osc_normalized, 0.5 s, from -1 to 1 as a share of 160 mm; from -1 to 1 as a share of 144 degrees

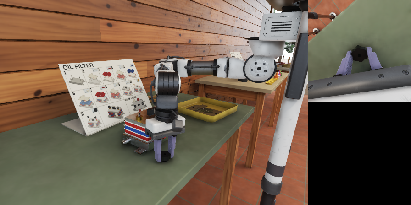R 392 394 19, 0 0 -100, 37 93 1, 35. Base. Camera 96 832 346, 59 -76 -29, -79 -62 2

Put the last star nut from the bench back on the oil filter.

[0.001, 0.000, 0.179, 0.000, 0.000, 0.000, 0.54, 0.000, 0.000, 0.000]
